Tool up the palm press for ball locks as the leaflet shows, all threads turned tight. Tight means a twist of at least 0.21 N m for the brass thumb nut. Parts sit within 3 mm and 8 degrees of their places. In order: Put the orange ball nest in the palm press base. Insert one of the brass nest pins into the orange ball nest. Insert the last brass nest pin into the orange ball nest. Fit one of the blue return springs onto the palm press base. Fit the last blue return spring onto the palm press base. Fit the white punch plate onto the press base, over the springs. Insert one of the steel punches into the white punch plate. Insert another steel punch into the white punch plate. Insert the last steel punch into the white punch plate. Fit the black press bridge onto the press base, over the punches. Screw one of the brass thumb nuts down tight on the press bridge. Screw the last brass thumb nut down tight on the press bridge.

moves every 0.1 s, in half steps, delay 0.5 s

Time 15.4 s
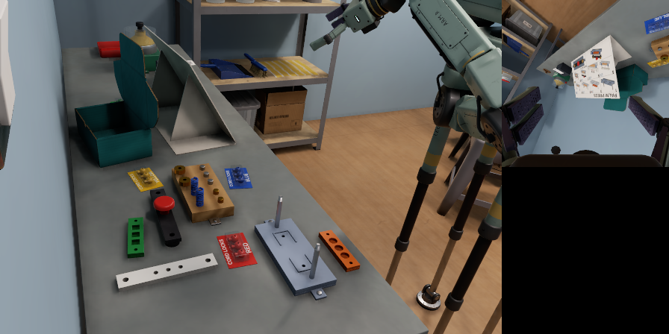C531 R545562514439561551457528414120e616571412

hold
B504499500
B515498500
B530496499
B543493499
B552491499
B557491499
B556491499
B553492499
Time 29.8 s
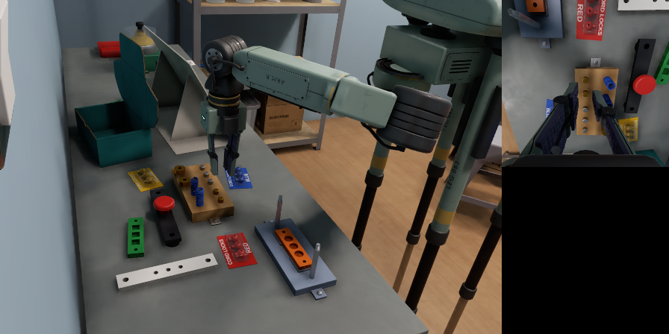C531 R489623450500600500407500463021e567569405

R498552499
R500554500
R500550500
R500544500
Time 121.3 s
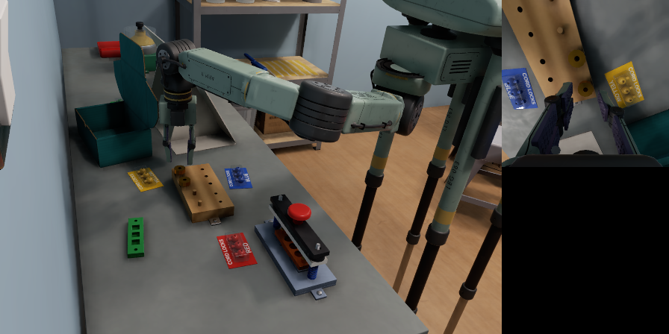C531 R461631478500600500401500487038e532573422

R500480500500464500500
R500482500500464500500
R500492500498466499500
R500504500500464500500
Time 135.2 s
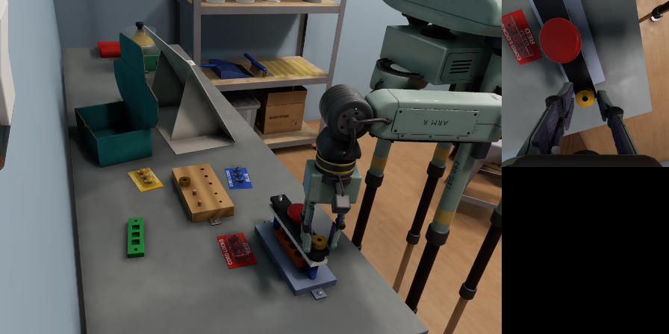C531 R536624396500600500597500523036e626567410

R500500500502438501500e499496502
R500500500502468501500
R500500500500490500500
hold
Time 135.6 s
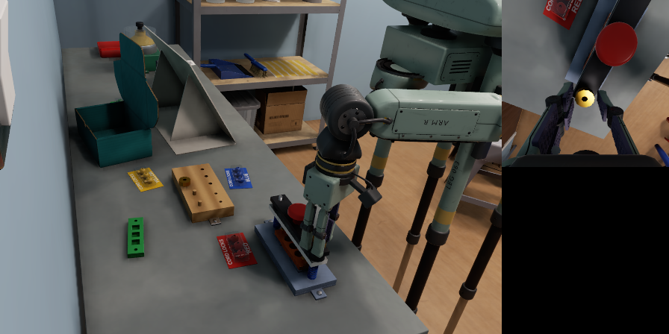C531 R536624395500600500552500585036e625564411

R500500500500500500464
hold
hold
hold
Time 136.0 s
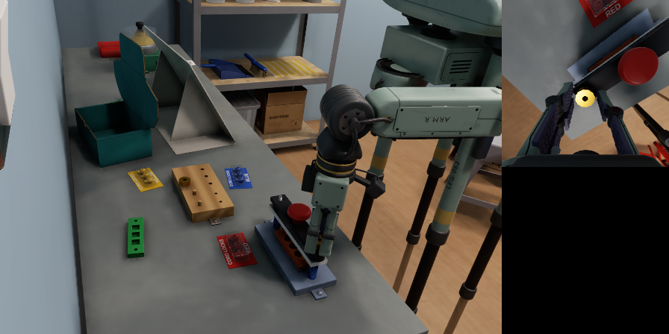C531 R536624396500600500525500597036e625563411

hold
hold
hold
hold
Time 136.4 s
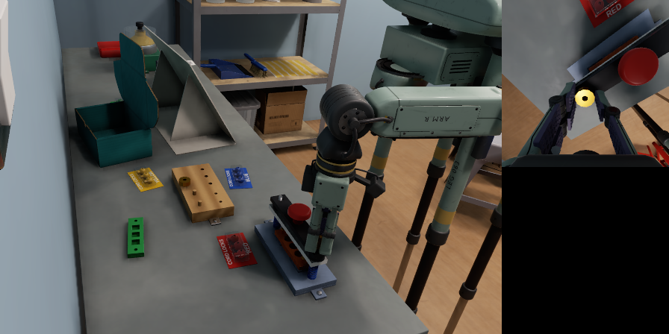C531 R536624395500600500524500597026e625563411

hold
hold
R500500500500532500500e499518493
R500500500500566500500
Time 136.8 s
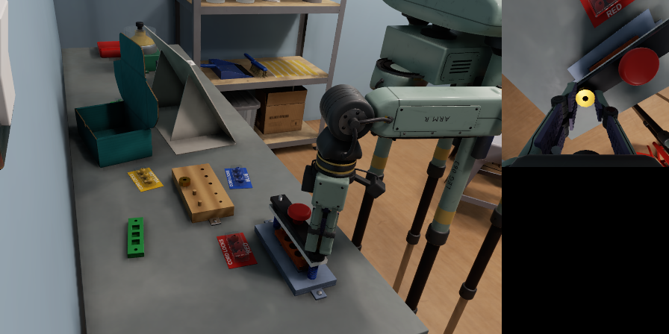C531 R536624395500600500525500597025e625563411

R500500500500586500500
R502500501500600500500
R502500501500606500500
R502500501500608500500
R502500501500604500500
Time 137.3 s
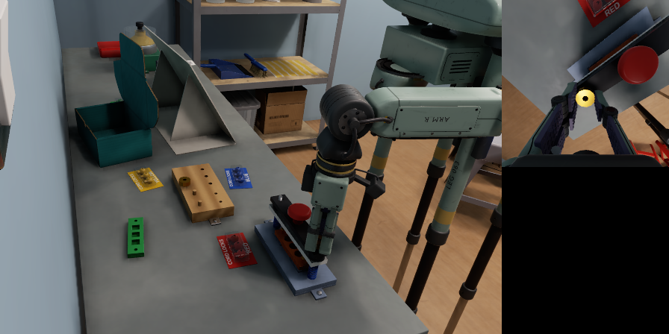C531 R536624395500600500540500592025e626566410

R502500501500606500500e497540487
R502500501500608500500e500530491
R502500501500606500500e502498501
R502500501500604500500
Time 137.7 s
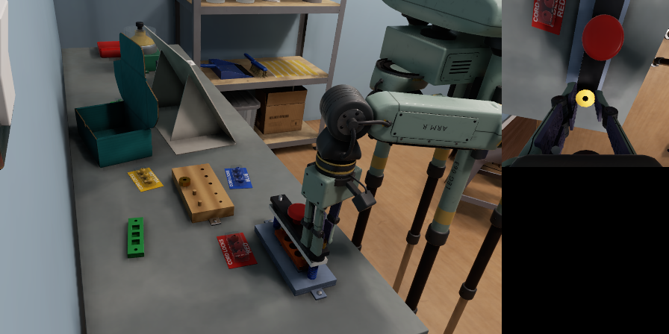C531 R536624395500600500592500540025e625573407

R503500499500606500500e501510498
R503500499500604500500e505494503
R503500499500606500500
R503500499500608500500e503508499
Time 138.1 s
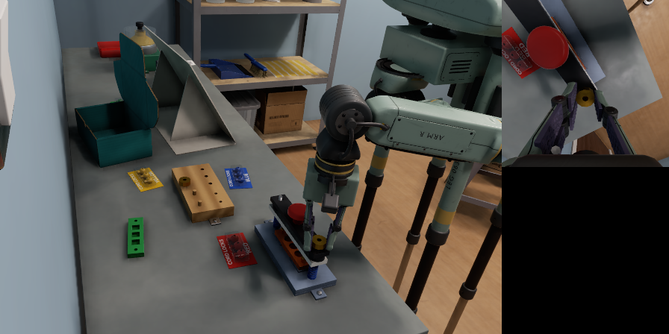C531 R536624395500600500592500462025e625577406

R503500499502604501500e504492505
R503500499500604500500
R503500499500604500500e501508498
R501500498500604500500e499490502
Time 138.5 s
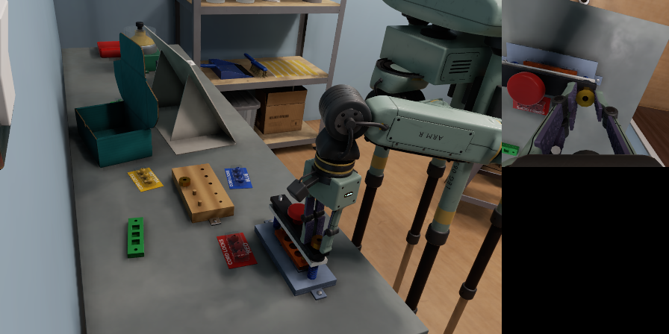C531 R536624395500600500537500407025e624578405

R501500498500606500500
R501500498500604500500e501508498
R501500498500604500500e503490504
R501500498500604500500
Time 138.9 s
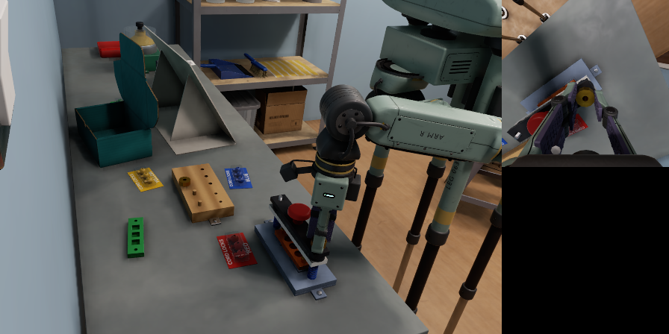C531 R536624396500600500459500409025e625579405

R501500498499604502500e501510498
R501500498499608502500e505496503
R501500498499606502500
R500500500499604502500e502518496
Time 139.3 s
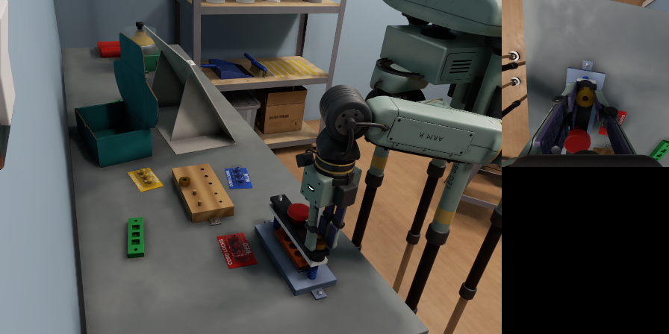C531 R536625396500600500406500466025e625578406

R500500500500604500500
R500500500500582500500
R500500500500558500511
R500500500500534500500
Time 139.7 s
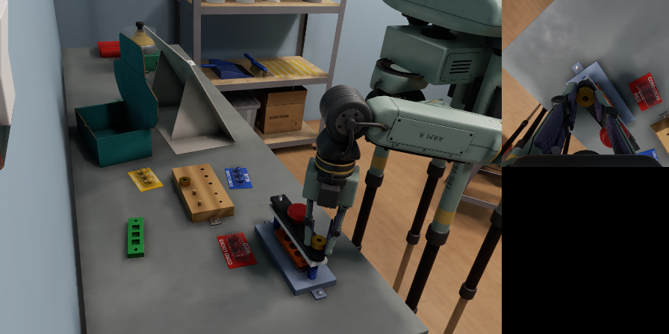C531 R536625396500600500410500544025e625579405

hold
hold
hold
hold
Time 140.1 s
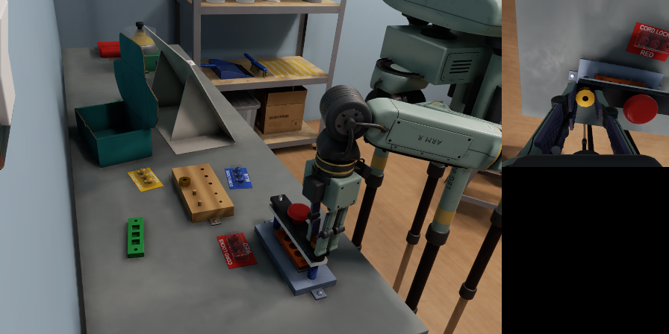C531 R536625396500600500458500591025e624583404

R500500500500468500500
R500500500500436500500
R500500500500414500500
R500500500500400500500
R500500500500396500500
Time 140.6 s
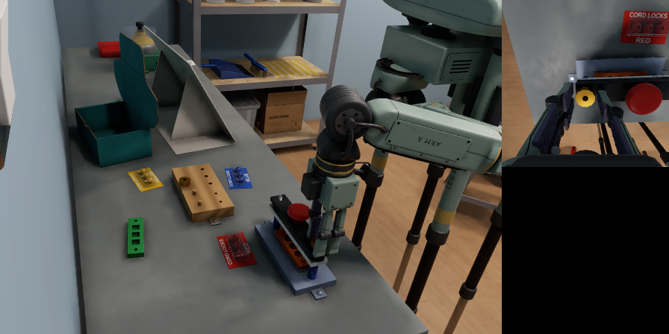C531 R536625396500600500466500594036e624584404

R500500500500396500500e503464511
R499500497500394500500
R499500497500394500500
R500500500500396500500
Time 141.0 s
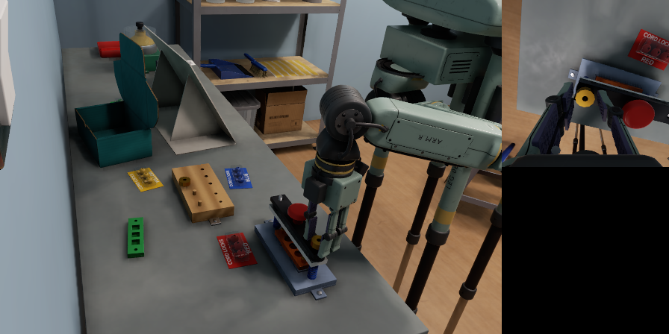C531 R536625396500600500425500566036e624579405

R500500500500394500500
R500500500500396500500
R501500498500394500500e505496503
R502498501499394502500
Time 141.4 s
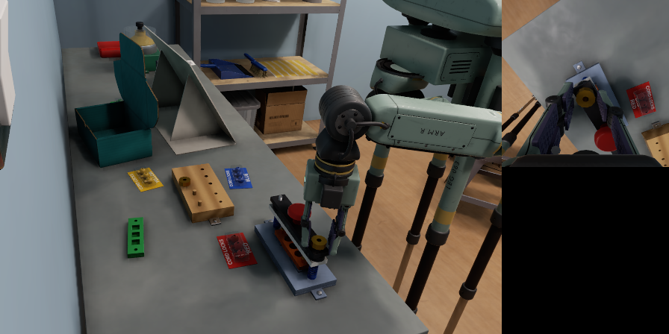C531 R536625395501600500400501492036e625572407

R500500500500394500500e503506499
R500498500500394500500e500502500
R500500500500396500500e501492503
R502500501500394500500e500498500
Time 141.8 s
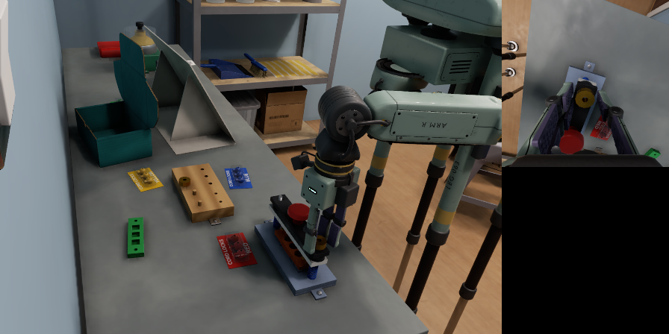C531 R536625395501600500436500423036e625567409

R502500501500394500500
R500502500500394500500e501506498
R500500500500396500500e499506497
R500500500502394501500e500514496
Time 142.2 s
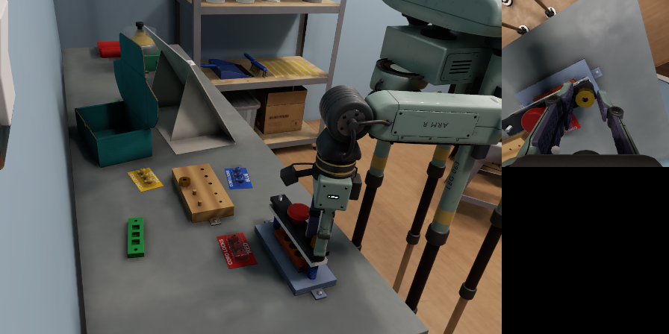C531 R536625395500600500511500401036e626566410

R500498500501394498500e500500500
R500500500501396498500e498490504
R499500502500394500500e500498500
R500500500500396500500
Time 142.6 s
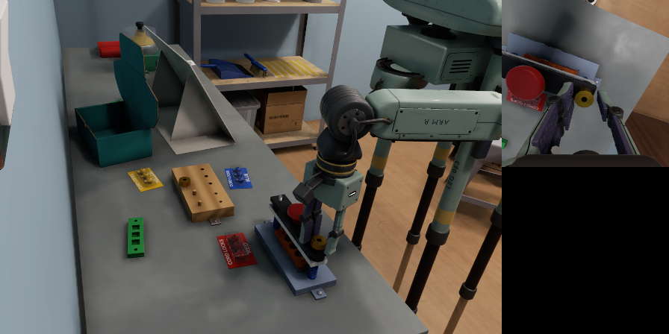C531 R536625395500600500579500439036e626567410

R500500500500394500500e501504498
R500500500500396500500e498504499
R500502500500398500500
R500500500500414500500
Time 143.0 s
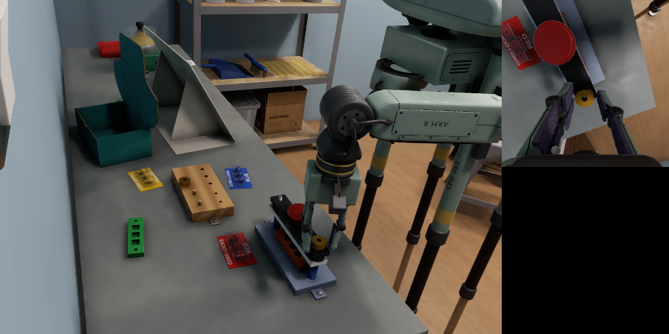C531 R536625395500600500599500513036e626566410

R499500502500438500500
R500500500500468500500
hold
hold
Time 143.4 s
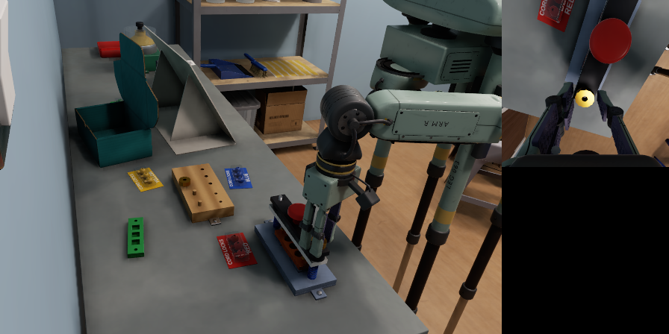C531 R536625395500600500560500580036e626564410

R500500500500500500464
hold
hold
hold
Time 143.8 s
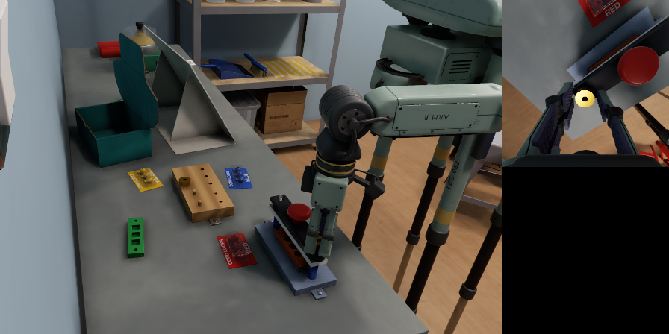C531 R536625395500600500525500597036e625561412

hold
hold
hold
hold
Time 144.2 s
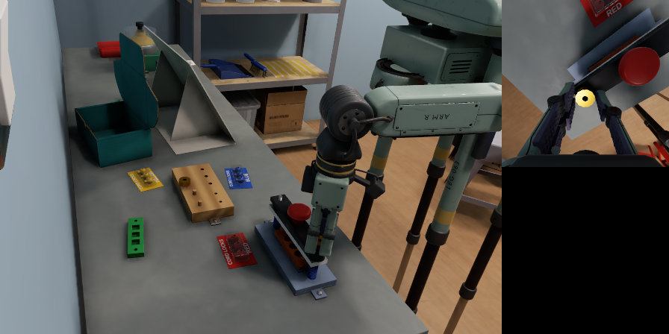C531 R536625395500600500525500597026e625561412

hold
hold
R500500500500532500500e500520491
R500500500500566500500
